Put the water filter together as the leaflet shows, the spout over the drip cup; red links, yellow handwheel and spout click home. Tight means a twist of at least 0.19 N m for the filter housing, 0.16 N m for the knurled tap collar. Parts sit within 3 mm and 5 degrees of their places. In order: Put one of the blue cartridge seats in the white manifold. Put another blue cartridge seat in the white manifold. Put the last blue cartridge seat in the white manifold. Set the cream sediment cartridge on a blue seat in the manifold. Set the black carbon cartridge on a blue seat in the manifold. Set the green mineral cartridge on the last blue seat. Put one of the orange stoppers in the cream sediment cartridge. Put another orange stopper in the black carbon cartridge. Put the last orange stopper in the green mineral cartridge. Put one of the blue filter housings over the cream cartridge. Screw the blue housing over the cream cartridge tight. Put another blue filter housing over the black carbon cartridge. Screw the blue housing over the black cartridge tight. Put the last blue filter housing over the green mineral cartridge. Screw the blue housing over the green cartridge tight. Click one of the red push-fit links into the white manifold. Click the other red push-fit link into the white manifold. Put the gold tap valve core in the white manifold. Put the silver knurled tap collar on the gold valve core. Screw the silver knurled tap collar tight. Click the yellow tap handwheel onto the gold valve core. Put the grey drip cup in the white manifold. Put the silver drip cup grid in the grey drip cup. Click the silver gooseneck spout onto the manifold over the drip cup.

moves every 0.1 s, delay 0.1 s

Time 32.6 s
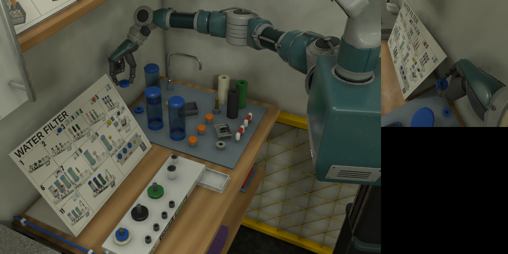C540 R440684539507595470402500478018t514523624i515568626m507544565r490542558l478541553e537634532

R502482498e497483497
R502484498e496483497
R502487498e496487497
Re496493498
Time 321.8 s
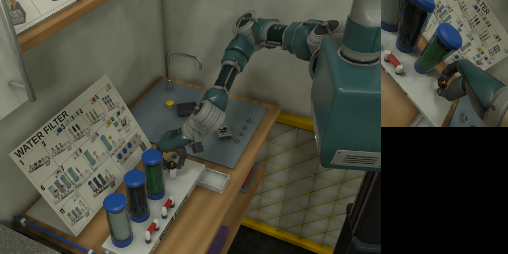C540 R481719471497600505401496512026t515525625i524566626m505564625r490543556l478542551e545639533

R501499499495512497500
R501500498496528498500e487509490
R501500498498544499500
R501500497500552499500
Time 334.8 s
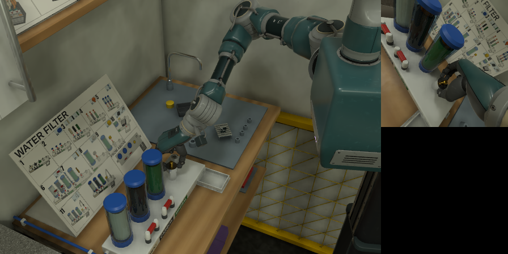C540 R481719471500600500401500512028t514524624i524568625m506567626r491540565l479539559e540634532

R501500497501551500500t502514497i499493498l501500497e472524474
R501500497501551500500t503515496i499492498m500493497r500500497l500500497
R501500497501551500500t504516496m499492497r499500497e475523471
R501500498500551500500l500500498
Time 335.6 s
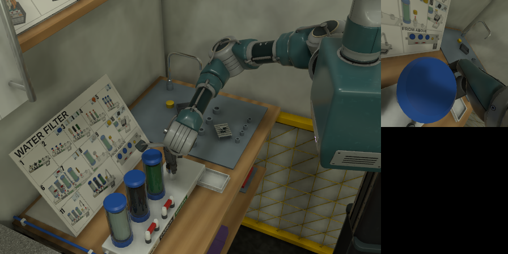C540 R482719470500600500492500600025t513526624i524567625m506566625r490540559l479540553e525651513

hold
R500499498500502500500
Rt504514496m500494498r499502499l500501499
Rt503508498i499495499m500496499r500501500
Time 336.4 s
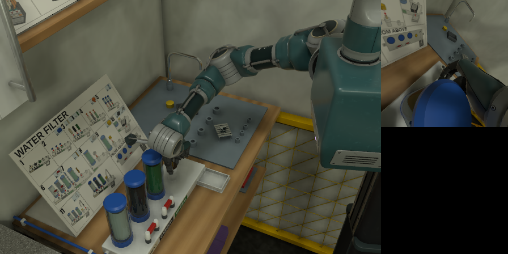C540 R482719470500600501517499599029t514525624i524569625m505567625r490541557l478541551e524654509

R500499499500493501500t500498500i500502500m500502500
R501499499500488500500t500495500i500505500m500506500r500500502l501500501
R501500499500473500500t501495500i500505500m501507500r500500504l500500503e503486514
R501500499500458500500m501506500l500499503
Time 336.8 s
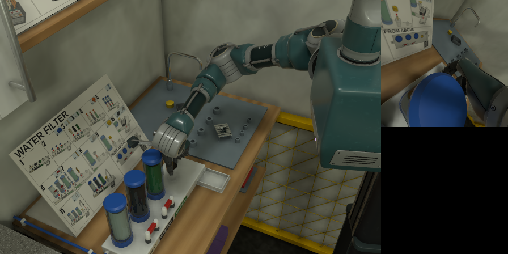C540 R482719470500600500495500600038t514520624i524574625m506573625r491540559l478541553e525652512

R502499500500450500500i499501500m501502500r500500506l501499506
R502499500500449500500l501499504e517476529
R501499500500449500500m500499500r500500504l501499504
R500499499500449500500l500500502e524474530
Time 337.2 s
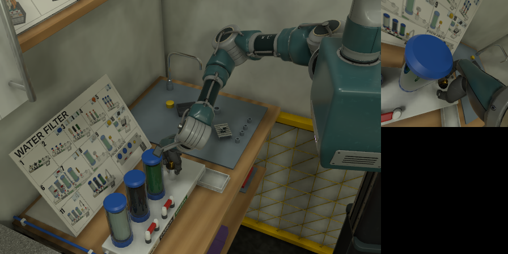C540 R482719470500600500430500571041t514519624i523575625m507575625r491540565l479539558e531642523

R501500499500449500500
R501499499499449501500e529474527
R500499500499449501500r500500501
R500499500499452501500
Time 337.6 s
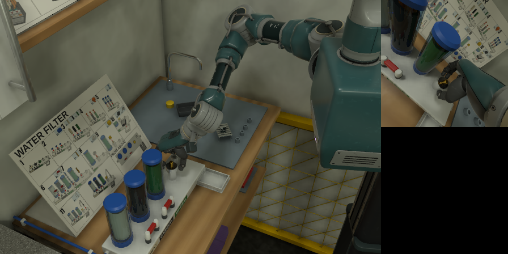C540 R482719470500600501400500504041t514519624i523575625m506575625r491540566l479539560e541632534

R500499499499469501500
hold
hold
hold
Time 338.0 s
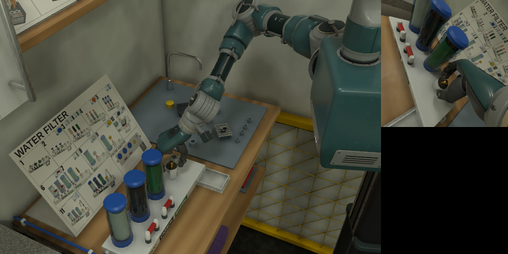C540 R481719470499600500403499477041t514519624i523575625m506575625r491540566l479539560e544628536

R501500500500501500500t501502500i500498500m500497500
R501500500500502500500t501504500i500495500m500495500
R501499500500503500500t500504500m500495500
R501499499500503500500t500504500i500495500m500495500e498498499
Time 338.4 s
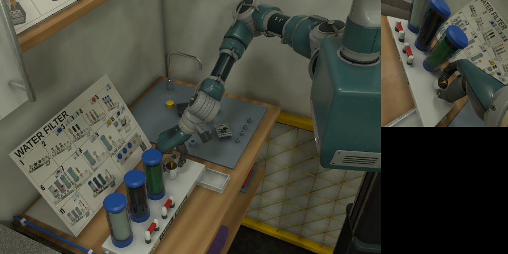C540 R481719471499600500402499480034t515522624i523571625m506570625r491540566l479539560e545629536

R501500499500503500500t500503500i500495500m500495500
R500500498500504500500t500503500i501500500m500495500
R501500499500507500500t500499500i500499500m500499500
R501499499500513500500t501507499i499497499m500498499r499500499l500500499
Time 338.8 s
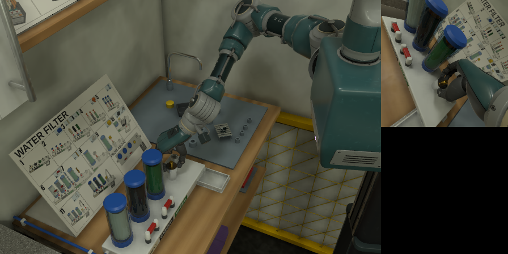C540 R481719471499600500401499484030t515523624i524569625m506567626r491540566l479539560e544628536

R502500499501527499500t501512498i499494499m500495498r500500497l500500497
R501500498501542499500t501510498i499495499r500500497l501500497e481520485
R501500498500549500500t501510498i499494499r500500497
R501500497500551500500t503511497i499493498m499494498r500500497l501501498e472523475
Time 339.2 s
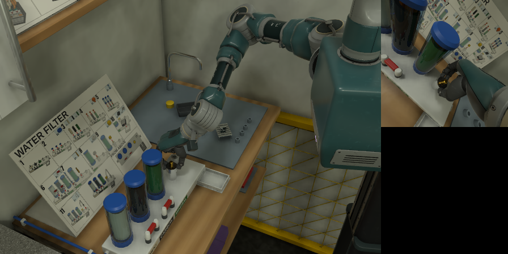C540 R481719471500600500407500538027t513525624i523568625m507566625r490540563l479539557e538637530

R501500497501551500500t504513497r500500497l500500498
R501500497501551500500t504515496i499492498m500493497r500500497l500500498
R501499497501551500500t505515496r500500497l500500498e480523471
R500499498500551499500t505516496i499491498m500492497l500501498
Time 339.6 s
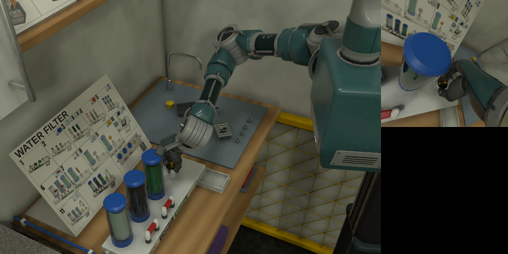C540 R482719471499600500457500590026t513526624i524567625m506566625r490540559l479540554e528647518

R500500498500551499500r500501498l500501498
R500500497500547500500e490518477
R500499498500530500500
R499499498500512500500r499501499l500501499
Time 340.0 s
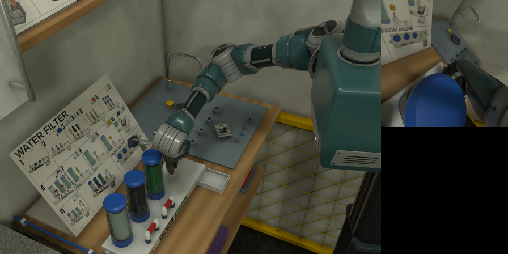C540 R482719470500600500517500599026t514526624i524567625m506566625r491541558l479541552e524654509

hold
hold
R499500498500499500500t504512497i499493498m500494498r500501499
R499500498500498500500t501504499i500497499m500498499r501500500
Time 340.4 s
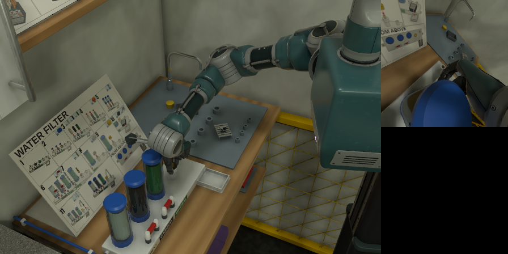C540 R482719470500600501519499598026t514526624i524568625m506566625r490542557l478542551e524654509

R499499498500497500500t500499500i500501500m500501500
R500499499500496501500t500499500i500501500m500501500r500499501
R500500499500493501500t500498500i500502500m500502500
R500500499500487500500t500498500i500502500m500502500
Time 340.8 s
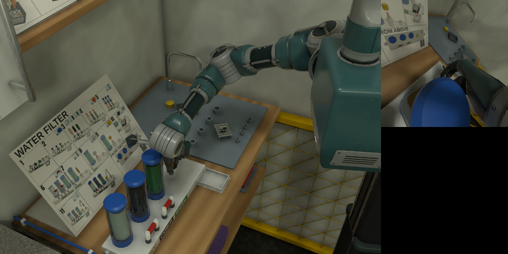C540 R482719470499600501513499599030t513524624i524570625m506568625r490541557l478542551e524654510

R500499499500472500500t500495500i500505500m500507500r500500501l500499501
R500499499500458500500t501496500m500507500r500500503l500498504e508481522
R501499499500451500500r500499504l500499503
R501499500500449500500m500501500l501499505e517476529
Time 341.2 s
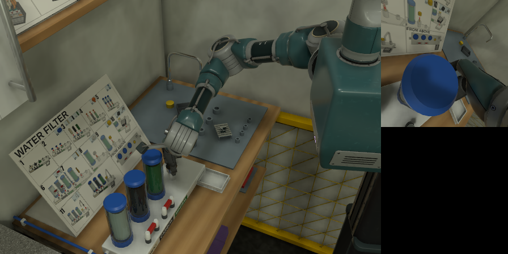C540 R481719470500600501461499592040t514520624i524575625m506575625r490541560l478540554e527647517

R501500500500449500500t501499501r500500502l501499504
R501499499500449500500r500500502l501499504e525474531
R501499499499448500500r500500502l500500502
R501499499499448500500r500500502e529473527
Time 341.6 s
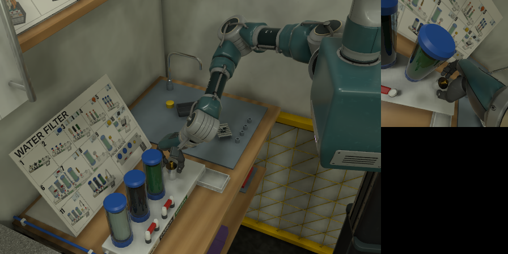C540 R481719470500600501408500540041t515519625i524575625m506575625r490540563l479539559e536637529

R501500500499449501500r500500502l500500501
R500499499499453501500r500500502e519475516
R500499500499470501500
R499498500499488501500
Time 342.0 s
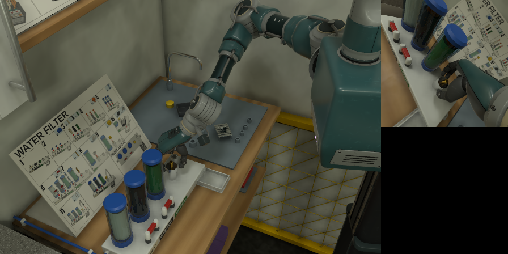C540 R481719471499600501402500479041t515519625i524575625m506575625r490540565l479539560e544628536

hold
hold
R501500499500502500500t500504500i500497500m500498500
R501500499500503500500t500506500i500495500m500495500
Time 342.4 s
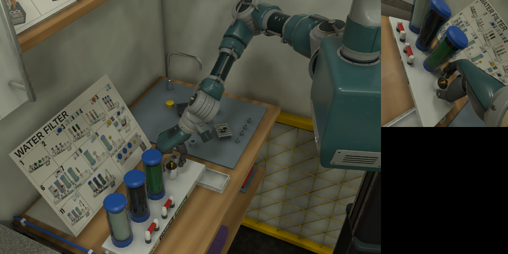C540 R481719471499600500403499478040t515520625i524574625m506574625r490540566l479539560e544628536

R501500498500503500500i500495500
R500500498500503500500t500505500i500495500m500495500
R500499499500503500500t500500499i500495500m500495500
R500499499500504500500i500495500
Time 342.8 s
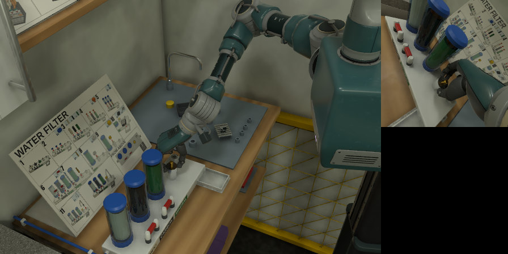C540 R481719471500600500402500482030t515523625i524568626m506568625r490540566l479539560e544629536

R501500499500507500500i499499500m500495500
R501500499500512500500t500507499i499498499m500499499
R502500499501527500500t501514498i499496499m500497499r500501498l500500498
R502500499501542499500t502519496i499492498m500494497r500500497l501500497e481519485
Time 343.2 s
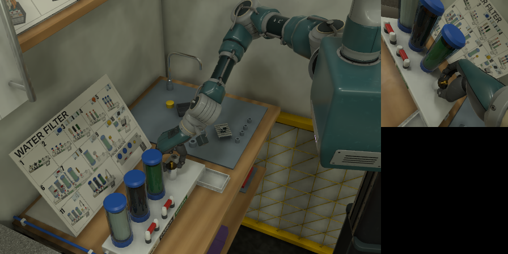C540 R481719471500600500400500503028t515524624i524567625m506567625r490540565l479539559e543632534

R501500498500549500500i499491498m500492497
R500500498500551500500i498489497m500491497r500500497l501501497e472522475
R501500498501551500500t502517496m500491497r500500497
R501500498501551499500l500500498
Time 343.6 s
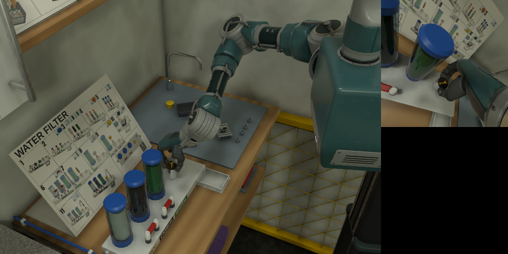C540 R481719470499600500427500569026t514525624i524566625m506567625r491540561l479540555e532642524

R501500498500551499500i499491498r500500497l500500498e480523471
R501500498500551499500
R501500498501550500500t503517496r499501497l500501498
R501500498501547500500e491519477
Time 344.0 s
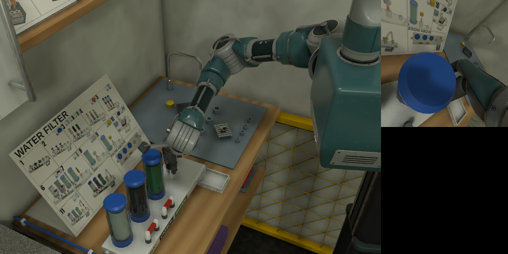C540 R482719470499600500483500599026t514526624i524566626m506567625r491540559l479540554e526649515

R501500498500530499500
R501500498500512499500r500501499l500501498
hold
hold
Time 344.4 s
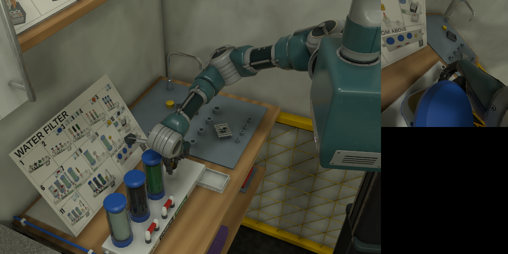C540 R482719470500600501520499598026t515526624i525567626m506567625r490542557l478541551e524654509

R501500498500498500500t502513497i498493498m500493498r500501499
Rt501504499i499498499m500498499r499500500
R501500498499497500500t500499500i500501500m500501500r500499500l500500501
R501500498500496500500t500499500m500501500
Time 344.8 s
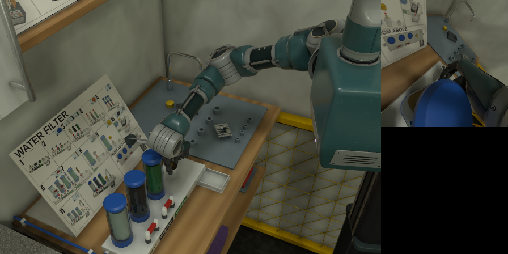C540 R482719470500600500517500599029t515525624i524568626m507569625r490542556l478542551e524654509

R501500499500493500500t499498500i500501500m500501500
R501500499500488500500t499497500i500502500m500502500
R500499499500473501500t500494500i500506500m500505500r500500502l500499501
R500499500500458501500i499507500m500506500r500500504l500500503e507480522
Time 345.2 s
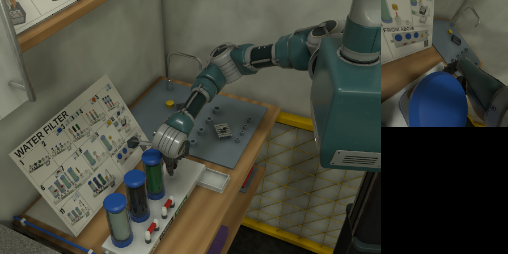C540 R482719470500600500495500600035t515521624i525572626m506572626r490541557l478541552e525652512

R501499500500450500500t500497500i499504500r500501505l501498505
R502499500500449500500m500501500r500499505l501500503
R501499499500449500500i500499500r500499505l500500502e521475530
R501499499500449500500l500500502
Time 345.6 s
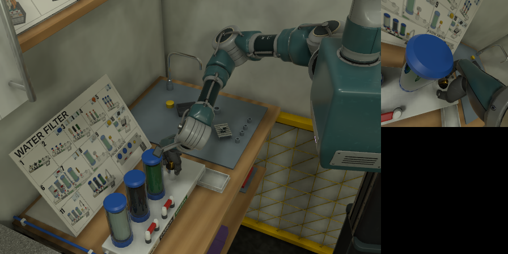C540 R482719470500600500430500571042t515518624i524576626m507575626r490540563l478540556e531642523

R500499499500449501500e527473529
R500500500499449501500r500500501
R500499500499449500500r500500501l500500501
R500499500499452500500e521476517
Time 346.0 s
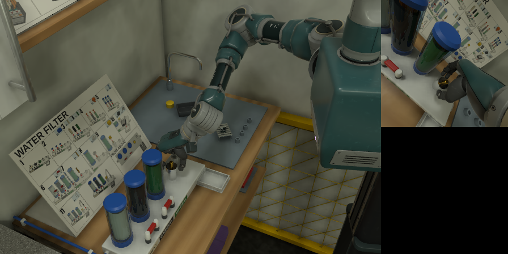C540 R482719470501600501400500504042t515518624i524575626m507575626r490540566l478540558e542632534

R500499500499470501500
R499499500499489501500l501499501
R500499499
hold
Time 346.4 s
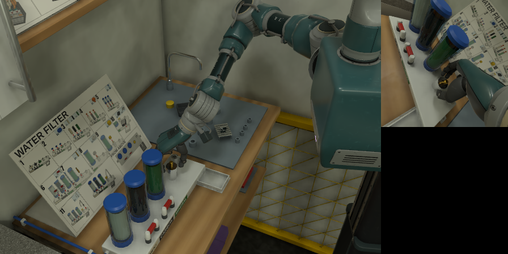C540 R481719470500600500403500477042t515518624i524575626m507575626r490540566l479539559e544628536

Rt500503500i500495500m500497500
R501500499500501500500t500505500i500493500m500494500
R501500499500502500500t500505500i500493500
R501500499500503500500t500505500i500493500m500494500
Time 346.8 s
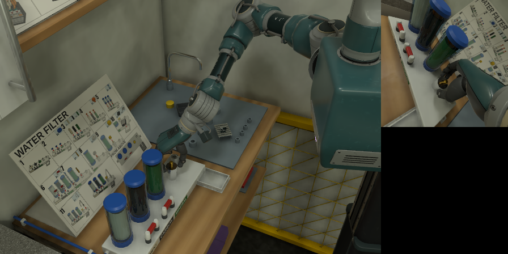C540 R481719471500600500402500478032t515522624i524569626m506570626r490540566l479539559e544628536

R500500499500503500500t500504500i500493500m500494500
R501500499500503500500t500499500i500498499m500494500
R501500499500504500500t501504499i499495498m500498499
R502500499500507500500t501512497i499493498m500497498r500500498l500500498
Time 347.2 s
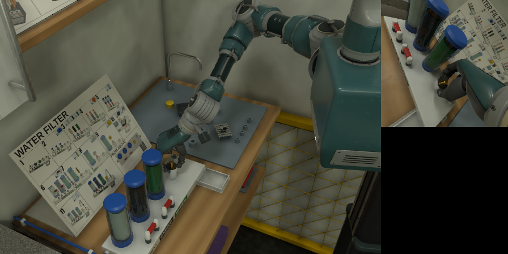C540 R481719471500600500401500483029t515523625i524566626m507566626r490540566l479539559e544629536

R502500498501513500500t502518496i498490498m499494497r500500497e494503497
R502500498501527500500t503519495i498489497m499492497r500500497l501500497
R501500498500541500500t503517496r500500497
R501500498500549500500r500500497l501501498e477524480
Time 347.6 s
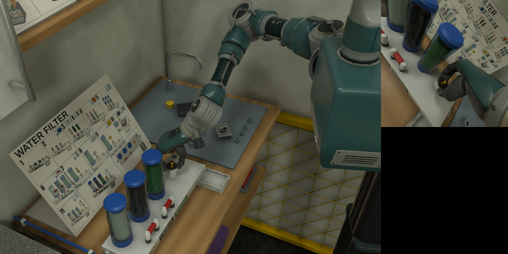C540 R481719471499600500402499520026t514525624i524566626m506566625r490540563l479539556e540634532

R501500498500551499500r500500497l500500498
R501500498501551499500r500500497l500500498e472524471
R502500498501551499500
R502500497500551499500r500501497l500501498e479523470
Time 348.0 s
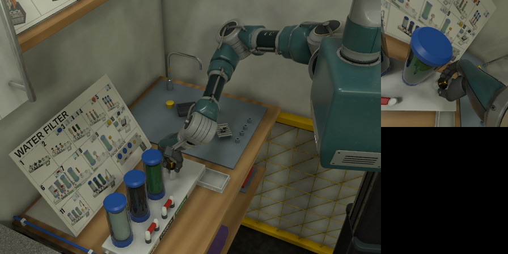C540 R481719471499600500434499575026t514525624i524566626m506565625r490540560l479539554e532642524

R501500497500551500500
R501500497500551500500
R501500497500548499500t504517496m500494498r499501499l500501499e491519476
R501500497500531499500
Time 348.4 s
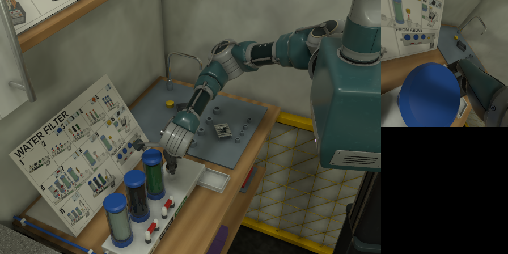C540 R482719470499600501509499600026t514525624i524566626m506565625r490541557l479541552e525654510

hold
R501500498499502500500r500501499l500501499
hold
Rt502513497i499491498m500495498
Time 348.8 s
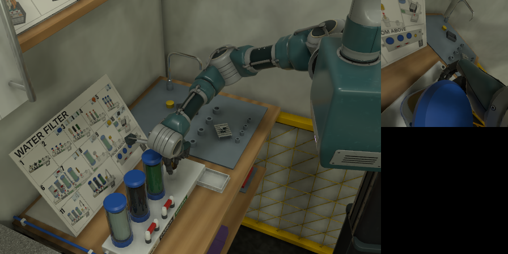C540 R482719470500600501519499598026t515525624i524566626m506566625r490542556l478542551e524654509

R500500498500499500500t500504499i500497499m500498499l500499500
R500500498500498500500t500499500i500501500m500501500r500499501l500499501
R500500498500497500500t500499500m500501500
R500500498499496501500t500498500i499501500m500502500
R500500498500493501500t500497500i500502500m500502500
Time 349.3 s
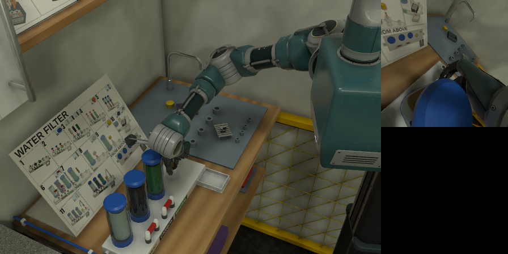C540 R482719470500600501516499599029t515524624i525569626m506567625r490541557l478541552e524654509

R501500499500488500500t500494500i500506499m500506500r500500501l501500501
R501499499500473500500t500496500i500507499m500507500r500499504l501499504
R501499500500458500500i499505499m501506500e507480522
R501499500500450500500i499501500m501502500r500500506l500499502
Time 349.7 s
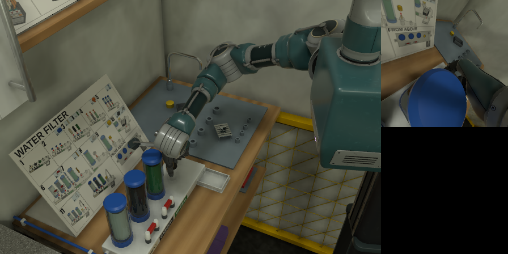C540 R482719470500600500495500600040t515519624i524574625m506573625r490541559l478541553e525652512

R501499500500449500500r500500504l500500502
R501499500500449500500m500499500r500501503e521475530
R501499500500449501500r500500502l500500502
R501499499500449501500l500500502e527474529
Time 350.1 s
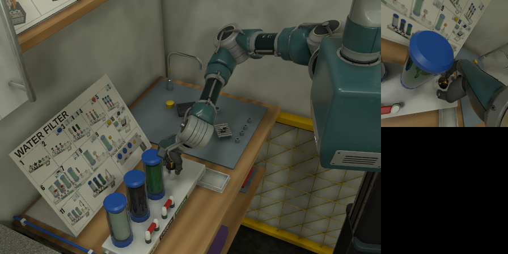C540 R481719470500600501423500564042t515519624i523575625m507575625r490541564l478540557e534640526

R501500499499449500500
R500500499499449500500r500500501e525473522
R500499500499452501500
R500498500499470501500l501499501
